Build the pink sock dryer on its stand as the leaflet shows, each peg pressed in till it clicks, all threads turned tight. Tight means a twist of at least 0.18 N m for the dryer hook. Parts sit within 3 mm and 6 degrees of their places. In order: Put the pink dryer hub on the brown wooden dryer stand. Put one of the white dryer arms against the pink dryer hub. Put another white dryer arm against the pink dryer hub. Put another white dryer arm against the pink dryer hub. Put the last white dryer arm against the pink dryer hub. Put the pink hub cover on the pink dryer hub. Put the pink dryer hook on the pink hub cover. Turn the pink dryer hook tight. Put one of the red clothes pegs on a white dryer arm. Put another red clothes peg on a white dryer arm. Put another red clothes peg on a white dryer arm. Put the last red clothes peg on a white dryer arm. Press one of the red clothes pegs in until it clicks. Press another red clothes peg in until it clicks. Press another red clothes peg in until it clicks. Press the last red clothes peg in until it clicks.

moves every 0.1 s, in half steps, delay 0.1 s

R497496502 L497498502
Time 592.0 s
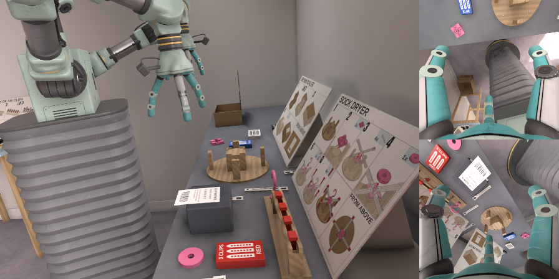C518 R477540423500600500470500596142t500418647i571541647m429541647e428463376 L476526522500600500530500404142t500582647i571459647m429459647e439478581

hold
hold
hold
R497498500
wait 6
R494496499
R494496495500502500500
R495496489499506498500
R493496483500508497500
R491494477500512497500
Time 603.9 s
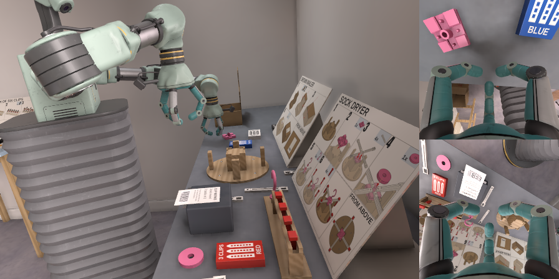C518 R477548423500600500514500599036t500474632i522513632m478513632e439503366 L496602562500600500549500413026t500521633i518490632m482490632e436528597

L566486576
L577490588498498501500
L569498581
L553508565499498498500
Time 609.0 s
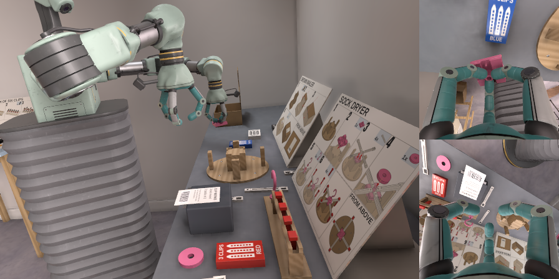C518 R477548423500600500514500599036t500474632i522513632m478513632e439504366 L502582545500600501549501413009t500512632i511494632m488494633e444516586

hold
hold
hold
hold
B501499500
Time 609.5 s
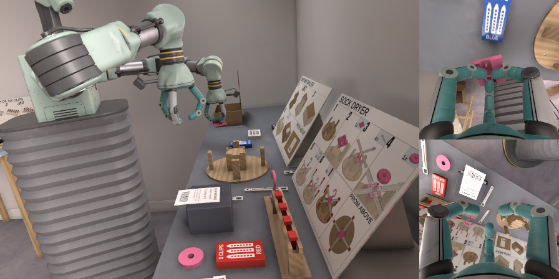C518 R477548423500600500514500599036t500474632i522513632m478513632e439504366 L501582544500600500549500413009t500512632i511494632m488494633e444516585

B506493500
B516483499
B528472498
B536464498
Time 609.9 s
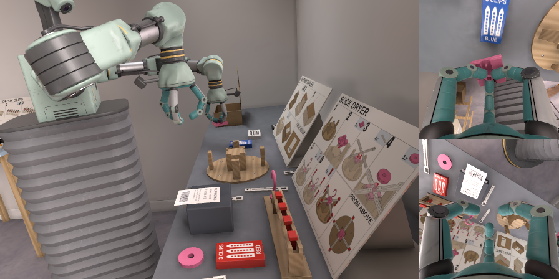C518 R479547422501600500514500599036t500474632i522513632m478513632e442504364 L504581542500600500549500413009t500512632i511494632m488494633e448516582

B539460498
B536462498
B530469498
B519481499
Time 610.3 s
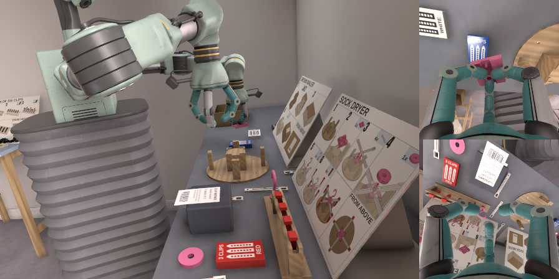C518 R501549410499600500515500599036t500474632i522513632m478513632e461504353 L526583530499600501549501413009t500512632i511494632m488494633e467516571

hold
hold
hold
hold
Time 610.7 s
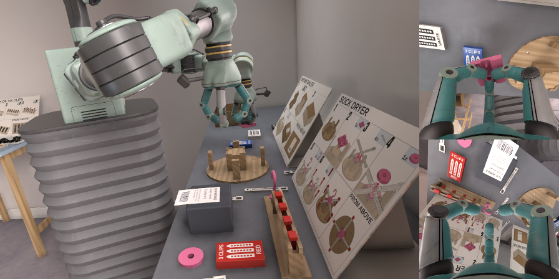C518 R504548407500600500515500599036t500474632i522513632m478513632e466503350 L530582527500600500549500413009t500512632i511494632m488494633e473516570

hold
Li496502498m506503496
hold
hold
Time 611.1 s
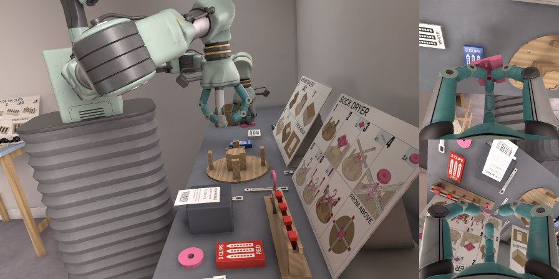C518 R505548406500600500515500599036t500474632i522513632m478513632e466504350 L530582527499600500549501413009t500512632i511494632m488494632e473516568

hold
hold
hold
hold
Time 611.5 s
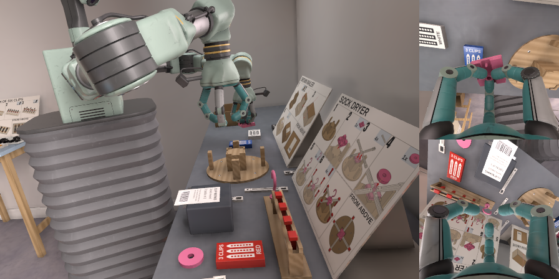C518 R504548407500600500515500599036t500474632i522513632m478513632e466504350 L530582527500600500549500413009t500512632i511494633m489494632e473516569

hold
L487498475500506500500
L475500447500512500500
L460502406500520500500
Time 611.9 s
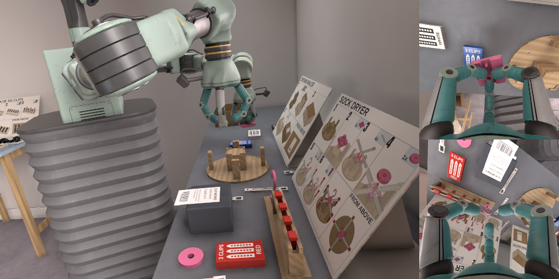C518 R505548407500600500515500599036t500474632i522513632m478513632e466504350 L530582527500600500548501412009t500512632i511494633m489494632e473516568

L450504374500526500500
L443508349500532500500
L439510340500534500500
L440514349500534500500
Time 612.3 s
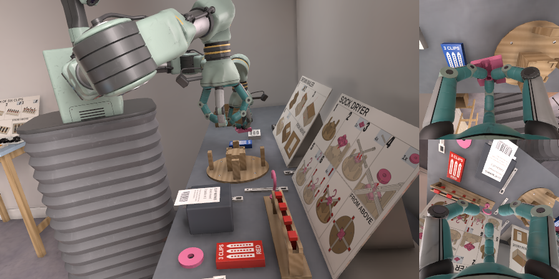C518 R505548407500600500515500599036t500474632i522513632m478513632e466504350 L524583510500600501537501407009t500512632i511494633m489494632e476516561

L444516365500530500500
L455522395500524500500
L466524424500518500500
L479520456
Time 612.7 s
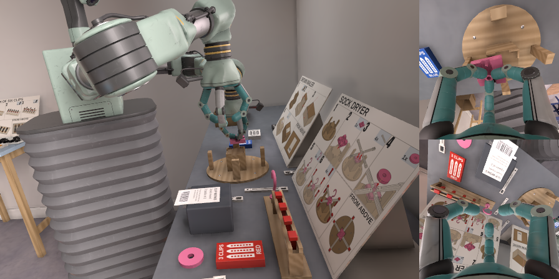C518 R505548407500600500515500599036t500474632i522513632m478513632e466504350 L516586487500600501521501402009t500512632i511494633m489494632e479518547

hold
hold
hold
hold
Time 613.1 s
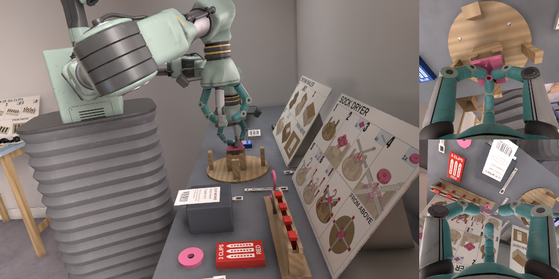C518 R505548407500600500515500599036t500474632i522513632m478513632e466503350 L513589482500600501517501401009t500512632i511494633m489494632e480520543

L497504500503500500500
L497512500507500500500
L497518500e501516477
L497518502504502499500
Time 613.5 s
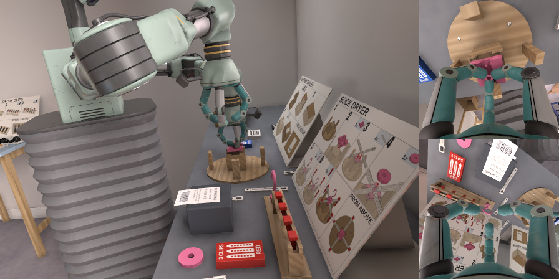C518 R505548407500600500515500599036t500474632i522513632m478513632e466503350 L513590482499600503516503401009t500512632i511494633m489494632e480520542

L497512502502504499500
L497506502500506500500
L497502500500506500500
Lt500498499m504502497
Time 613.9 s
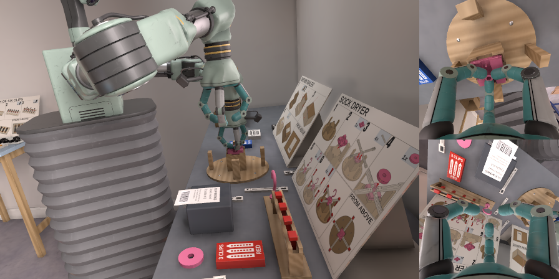C518 R505548407500600500515500599036t500474632i522513632m478513632e466503350 L513592482500600504515504401009t500512631i511494633m489494632e480522541

Lt500499499i499501499m501501499
Lt500501500i501500500m499500500
Lt500502500i502499500m498499500
Lt500504500i503498500m497498500
Lt500505500i504498500m496498500
Lt500508501i505497500m494496501
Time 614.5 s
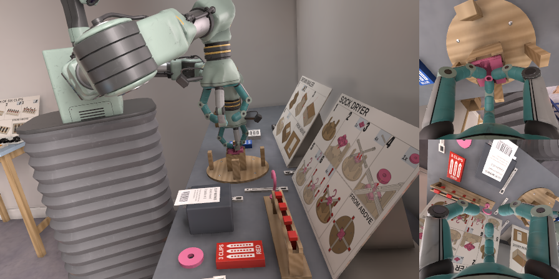C518 R505548407500600500515500599036t500474632i522513632m478513632e466503350 L513592482500600505513505401012t500514631i513493632m487493632e480522540

Lt500509502m494496501
Lt500508503m494496502
L497500502t500506503
hold
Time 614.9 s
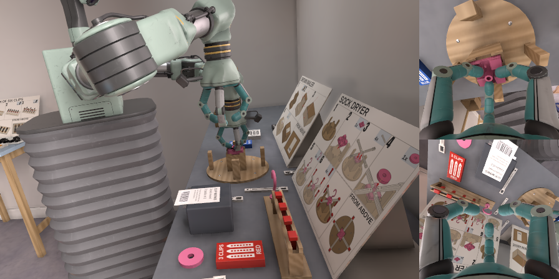C518 R505548407500600500515500599036t500474632i522513632m478513632e466503350 L513592482500600504513504401025t500521631i517490632m482490632e480522540

Lt500504503m498498502
Lt500500501i498501499m501500500
Lt500497500i495502498m504502499
Lt500495499i494503497m505503497
hold
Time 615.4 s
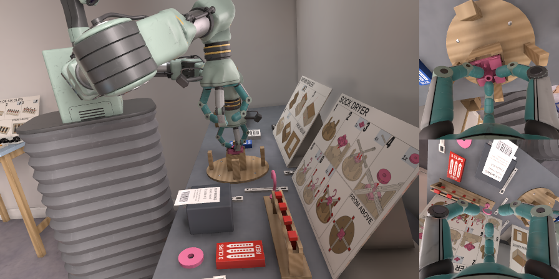C518 R505548407500600500515500599036t500474632i522513632m478513632e466503350 L513592481500600504513504401022t500521631i515491631m483490632e480522540

Lt500501502i504498502m498499502
R498500504 L498496504t500503503m497498503
R505516514 L497486502t500504503
R513538525 L495476503t500504503
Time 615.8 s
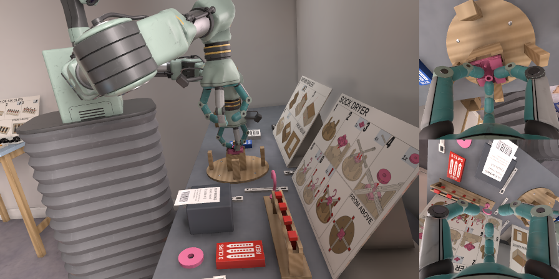C518 R505548407500600500515500599036t500474632i522513632m478513632e466503350 L513592482500600504513504401022t500519631i517490632m483490632e480522540

R527568542 L488466514
R538592557 L476462529t500495500i496502500m504502500
R545612571 L454466559t500493499m504503500
R548622579 L435470588497500500500i495503500m505503500
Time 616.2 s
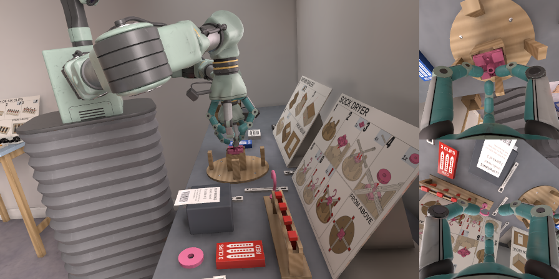C518 R509559413500600500515500599036t500474632i522513632m477513632e471505353 L512588484500600504513504401022t500519633i516491633m484491633e480519543

R550630582 L416476613t500495500i495503500m505503500
R550632582 L405482626t500496500i496503500m505503500e457498643
R551634579 L397486631497500500500t500496500i495503500m505503500
R549630576e570556578 L395488633t500495500i495503500m505503500
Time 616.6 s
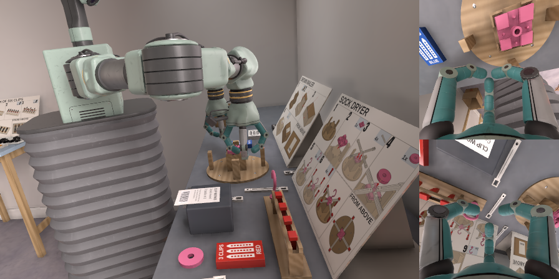C518 R518579425499600500515501599036t500474632i522513632m477513632e484511363 L500584500500600503513503401008t500512633i511494633m490494633e476517561

R543620568 L394490634497500502500t500495500i495503500m505503500
R536606558 L395490635497500502500t500495500i495503500m505503500
R527586542 L396490634t500499499i499501499m502501499
R518566529 L398492633498500501500t500497498i495502497m505503497
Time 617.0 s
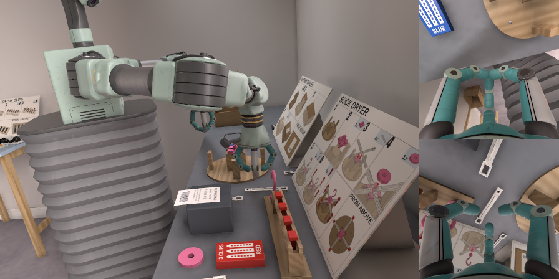C518 R525598435499600500515500599036t500474632i522513632m477513632e493519374 L484583521500600501513501401000t500508634i507496634m493496634e465517584

R510542518 L404498621498500501500t500496497i495503496m505503496
L416504606498500501500t500496498
L433512582
R498500501 L451518559
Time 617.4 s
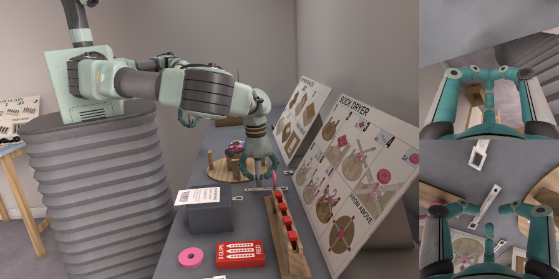C518 R527605438500600500515500599036t500474632i522513632m477513632e496524379 L470583540501600500513500401000t500508633i507496634m494497634e447516603

L471516535
L485510518500500500500
hold
hold
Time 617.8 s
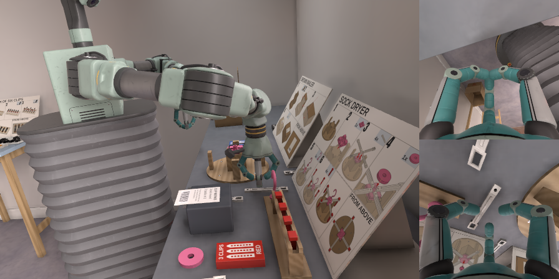C518 R527605439500600500515500599036t500474632i522513632m477513632e496524379 L465586546500600500513500401000t500508633i507496634m494497634e438517610

hold
Lt500497498m505502497
hold
R499506498
R498524497500502500500 Lt500498498
R498538497
R498544497
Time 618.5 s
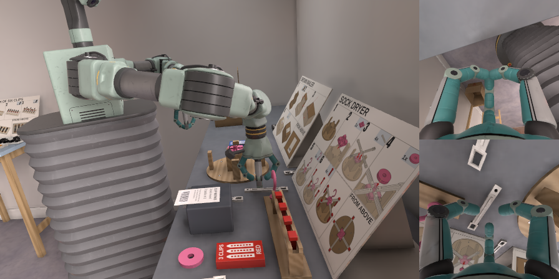C518 R527606438500600500515500599036t500474632i522513632m477513632e496525379 L465586546500600500513500401000t500508633i507496634m494497634e438517610

R499536498 Lm504501497
R497522500
hold
hold
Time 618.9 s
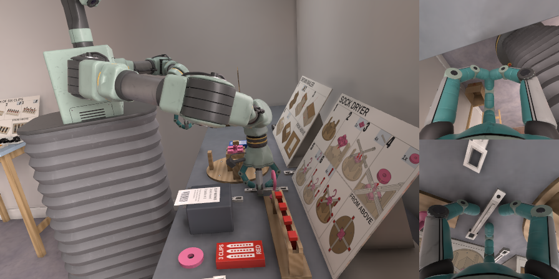C518 R527613438500600500516500599036t500474632i522513632m477513632e496529380 L465586546500600500513500401000t500508633i507496634m493497634e438517610

Rt500505500i496497500m504498500
R497498500
Rm504497500
Rt500503500i496498500m504497500
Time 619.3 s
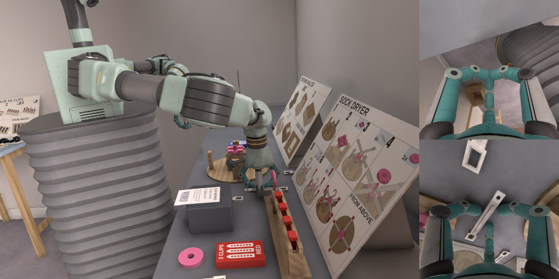C518 R527613438500600500516500599030t500477632i520512632m480512632e496529380 L465586546500600500513500401000t500508633i507496634m493497634e438517610

Ri496498500
Rt500503500i496498500m504498500
Rt500503500i496498500m504498500
Rt500504500i496498500m504498500
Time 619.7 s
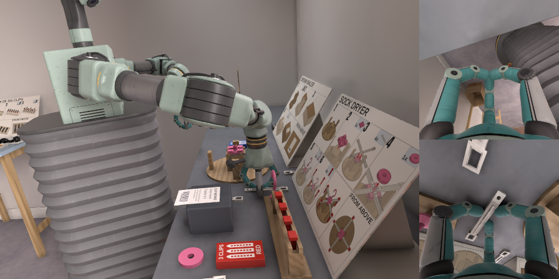C518 R527613438500600500516500599022t500480632i516509632m484509632e496529379 L465586546500600500513500401000t500508633i507496634m493497634e438517610

Rt500498500i501500500m504497500
Rt500498500i501500500m504497500
Rm504497500
Rt500503499i498499499m501499499
